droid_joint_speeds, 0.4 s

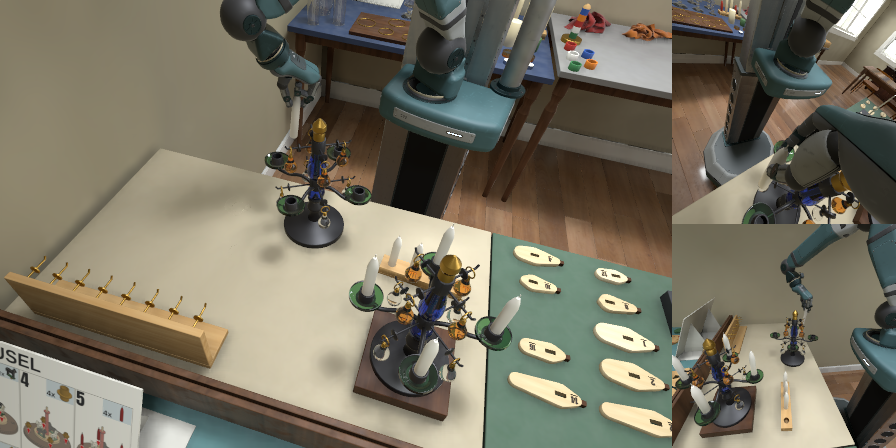R joints 31 22 101 92 -156, 359 -214 286, -14 -20 -97, -64 77 -7, 5, tips 16 33 124, 15 61 125, 7 45 63. Torso joints 651. Base. Camera 1057 202 785, -63 -26 -73, -46 88 8

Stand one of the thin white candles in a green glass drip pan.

[-0.10, 0.54, -0.68, 0.36, 0.24, 1.00, 0.000, 0.000, 0.000, 0.000, 0.000, 0.000, 0.000, 0.000, 0.000, 0.000, 0.000, 0.000, 0.000]
